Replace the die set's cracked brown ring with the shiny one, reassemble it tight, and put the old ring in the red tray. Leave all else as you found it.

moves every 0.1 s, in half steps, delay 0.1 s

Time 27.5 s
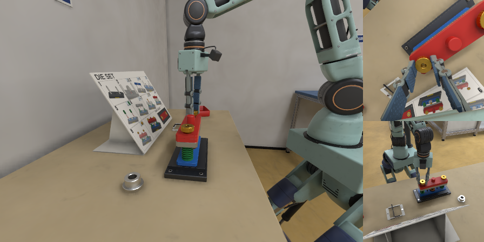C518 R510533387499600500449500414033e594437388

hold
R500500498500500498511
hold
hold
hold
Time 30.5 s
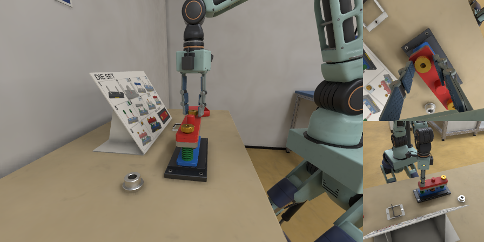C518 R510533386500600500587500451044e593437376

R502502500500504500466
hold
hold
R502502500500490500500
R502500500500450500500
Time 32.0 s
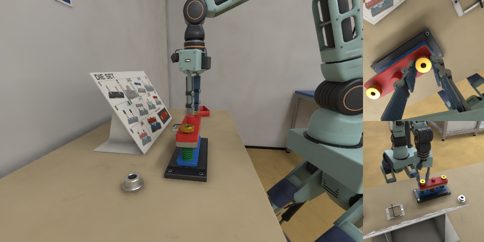C518 R510533387499600500536500593033e594437380

R500498498500380500500e502500517
R500498498500382500500
R500498498500382500500
R500498498500382500500
R500498498500382500500
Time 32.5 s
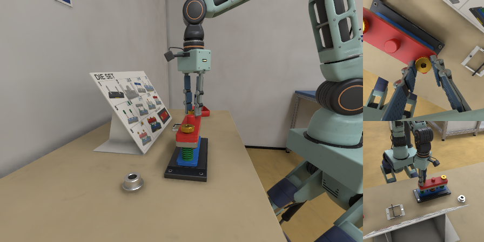C518 R510532387500600500439500579033e594437384

R500498498500382500500
R502496498500382500500
R502496498500382500500
R502496498500380500500
R502496498500380500500
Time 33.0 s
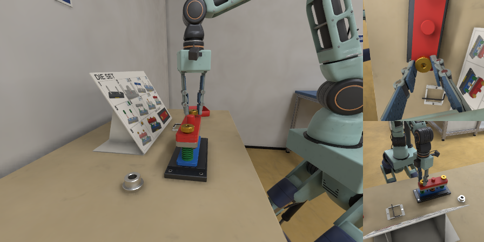C518 R510532387500600500405500470033e594437386

R500498498500390500500
R500500498500432500500
R502500498500476500500
hold
hold
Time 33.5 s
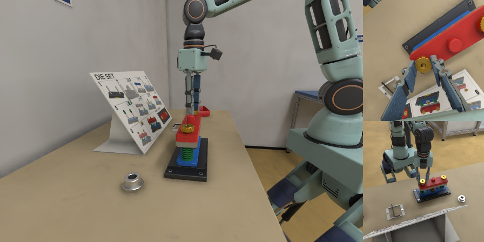C518 R510532387500600500452500413033e594437388

R500488500500506500500
R500478502500514500500
R495474513500538500500
R487478530498564500500
R479500557498582500500
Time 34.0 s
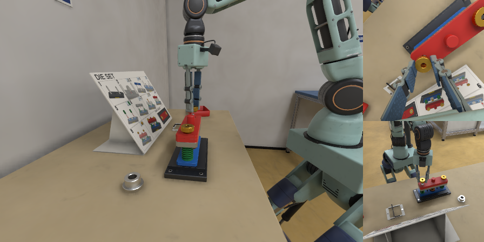C518 R510528388500600500440500420033e595437388

R471526578500592500500
R468542581500596500500
R471550576502598500500
R479562559502600500500
R483574539502600502500
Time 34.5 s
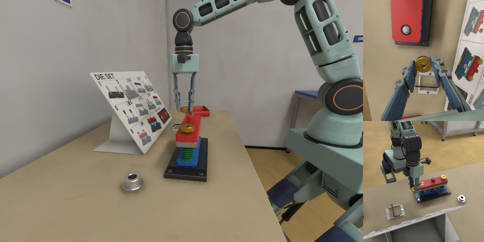C518 R503535406501600499400501494033e586442393

R491582521502596500500
R496584507502588500500
R500574500500572502500
R502556498500552502500
R502536500500526500500
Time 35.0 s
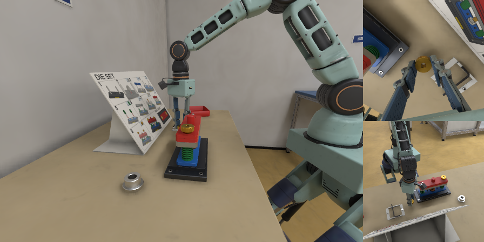C518 R500555412500600500425500566033e576447394

R500524500500508500500
R500512500
hold
hold
R500504498500500500519
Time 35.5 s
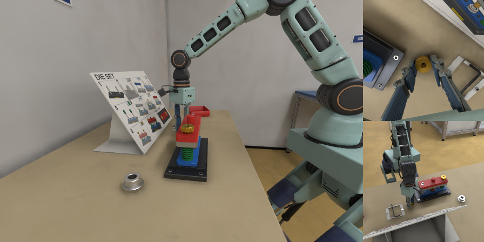C518 R500562412500600500438500578033e574449393

hold
hold
hold
hold
hold
R500490502
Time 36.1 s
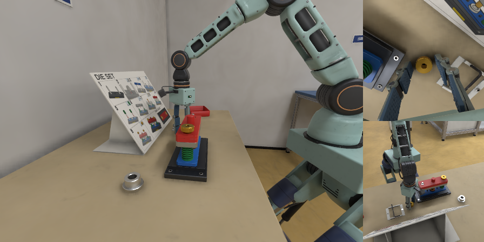C518 R500563412500600500438500578052e574449393

R500476502
R500454500500510500500
R500428500500528500500
R500408498500556500500
R501400496500586500500
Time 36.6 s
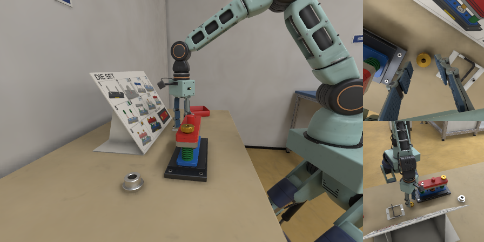C518 R500553412499600500446500584052e578446392

R500408484500604498500
R501422466498610498500
R503442441498610500500
R505462419500610500500
R505478403500610500500
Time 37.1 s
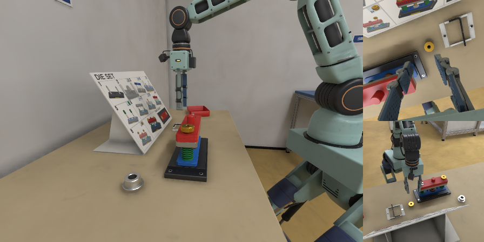C518 R501531407500600500526500597052e584441383

R506484397500610500500
R507484395498610500500
R506484391498610500500
R505486393498610500500
R508484391498612500500
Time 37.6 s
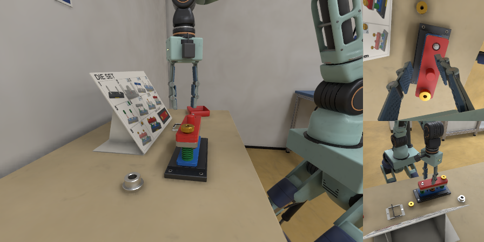C518 R502525377500600500599500517052e589439372

R505486401500604500500
R504492415500590500500
R503502439498572500500
R502512472498548502500
R500514490500528500500
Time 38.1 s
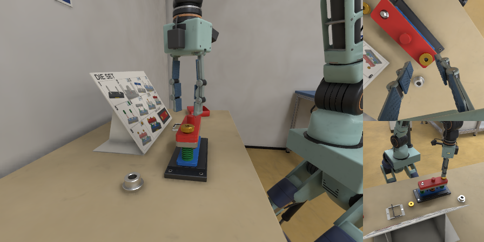C518 R504522352500600500575500434052e590439363

hold
hold
hold
R500510500498500502500e500498510
R500524500
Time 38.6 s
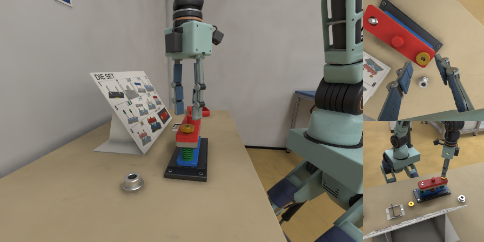C518 R504524351500600501567500425052e589440362

R499536504
R500544502
R500536500
R500522500
hold
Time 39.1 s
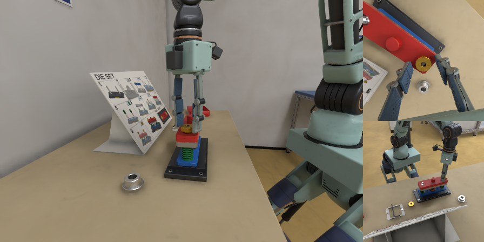C518 R504533351500600500567500425052e588440363

hold
R500500500
R500500500500500500460
R500500500500500500460
R500500500500500500460
